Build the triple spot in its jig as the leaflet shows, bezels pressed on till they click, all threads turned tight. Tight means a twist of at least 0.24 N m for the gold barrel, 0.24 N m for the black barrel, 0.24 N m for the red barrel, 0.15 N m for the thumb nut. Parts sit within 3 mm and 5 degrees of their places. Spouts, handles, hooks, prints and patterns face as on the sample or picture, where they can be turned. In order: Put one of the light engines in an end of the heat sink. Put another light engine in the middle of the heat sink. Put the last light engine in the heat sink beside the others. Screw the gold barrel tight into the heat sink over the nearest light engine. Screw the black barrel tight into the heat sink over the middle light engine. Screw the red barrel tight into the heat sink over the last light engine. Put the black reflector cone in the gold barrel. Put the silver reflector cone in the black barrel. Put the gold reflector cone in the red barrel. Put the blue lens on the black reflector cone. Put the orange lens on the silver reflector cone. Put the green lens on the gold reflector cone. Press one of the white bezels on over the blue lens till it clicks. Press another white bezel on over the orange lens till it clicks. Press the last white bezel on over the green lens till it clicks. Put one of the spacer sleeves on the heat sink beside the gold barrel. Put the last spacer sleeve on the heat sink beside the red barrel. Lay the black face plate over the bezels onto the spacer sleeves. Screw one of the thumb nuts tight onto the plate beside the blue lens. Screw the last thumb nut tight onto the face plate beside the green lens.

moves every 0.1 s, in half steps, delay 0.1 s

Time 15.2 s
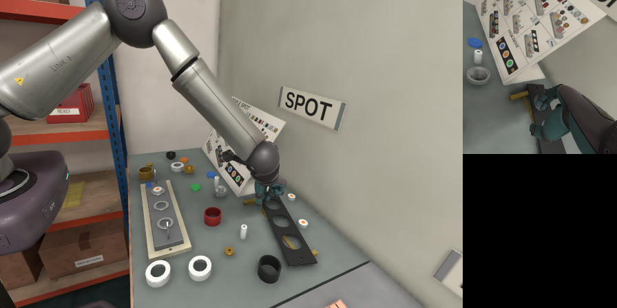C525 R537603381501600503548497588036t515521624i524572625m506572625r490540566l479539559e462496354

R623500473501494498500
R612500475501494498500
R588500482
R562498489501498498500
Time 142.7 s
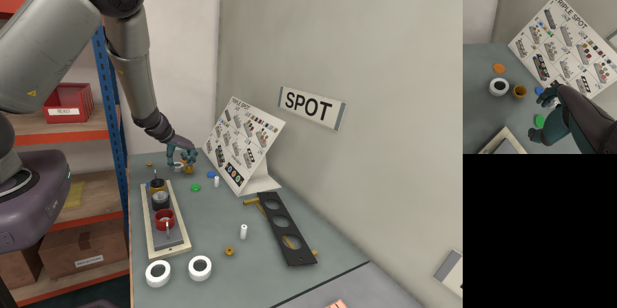C525 R461598427501600502575498566053t514513624i524581625m506580625r490540566l478539559e457485348

R509526587501508498500e516552575
R506518562
R504510534
hold
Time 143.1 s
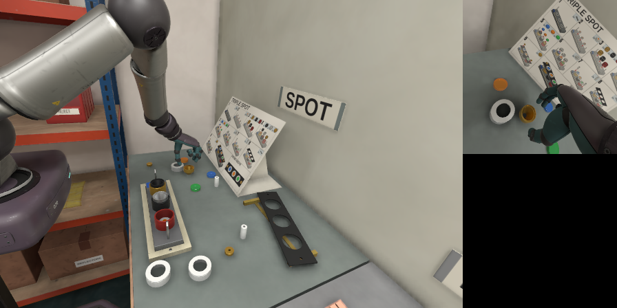C525 R463603442502600501578498563053t514513624i524581625m506580625r490540566l478539559e459492359

hold
hold
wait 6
R500496496
hold
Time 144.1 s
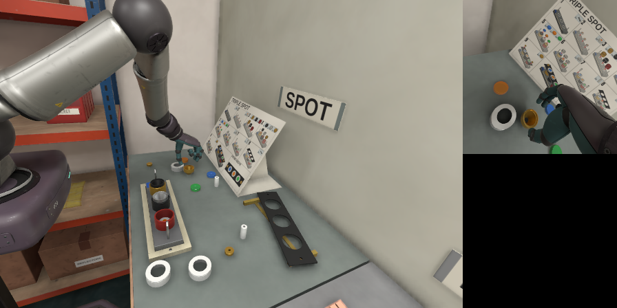C525 R463603443502600502578497563053t514513624i524581625m506580625r490540566l478539559e459492359

hold
hold
R499514497500502500500
R501528498
R501540498
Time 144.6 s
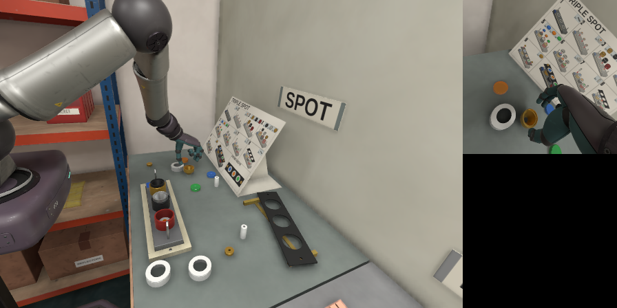C525 R463604443502600502578497563053t514513624i524581625m506580625r490540566l478539559e459494360

R501538498500500500500t501505500i500495500m500495500
R499530497
R499516497t500505500i500495500m500495500
R499506497t500504500i500495500m500495500
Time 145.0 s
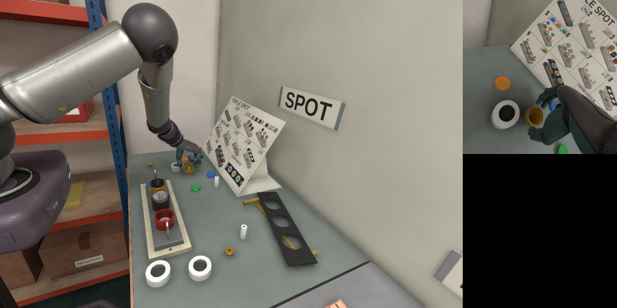C525 R463611443502600501578498562045t515517624i524576625m506576625r490540566l478539559e461498362

Rt500504500i500495500m500495500
Rt500499500i500498500m500495500
Rt500502500m500499500
Rt501509499i500497500m500498499r500500499l501500499
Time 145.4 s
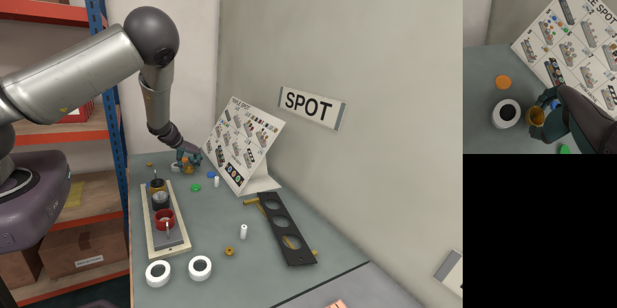C525 R463611443502600501578498562040t515517625i524573625m506571626r490540566l478539559e461498362

R500496496t501512498i500496499m500497498r500500497l501500497
R498484484t500509499m500497499
R498470465t500509499i499495499m500496499r500500497l501500497
R497456435500502500500r500500497e492454443
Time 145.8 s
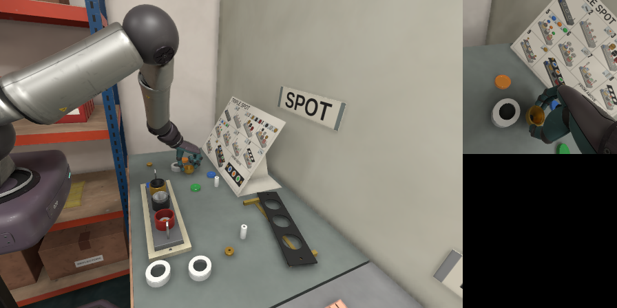C525 R463609441502600501578498562038t515520624i524573625m506572625r490540563l479539556e461496360

R498452405t501511498i499493499m500494499r500500497l501501498
R498452383r500500497l500500498
R499452375500502500500t501512498l500500498
R497452373t501513498i499493499m500494498r500501497l500500498e458430396
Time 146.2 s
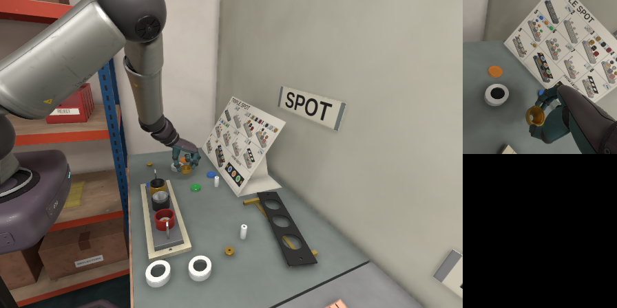C525 R463601423502600502579497562037t515520624i524572625m506572625r490540559l479539554e457485346

R497452373t501515497i499492499m500493498l500501498
R497454373500502500500
R497458373r499501499l500501499
R496464370l500501499e413440402
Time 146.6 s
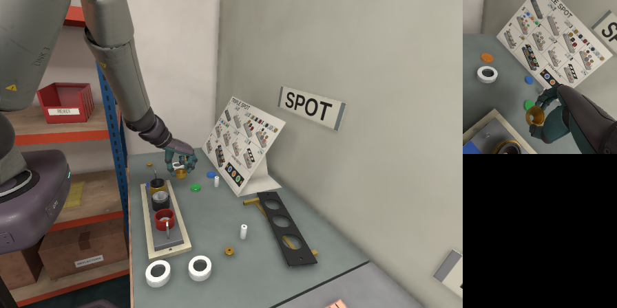C525 R463593402502600502579497561037t515520624i524572626m506571625r490541557l479540552e446472328

R497472368499500502500e409450403
R495482367r500501499l500501500e414466401
R494492369499498502500e421480399
R491504377
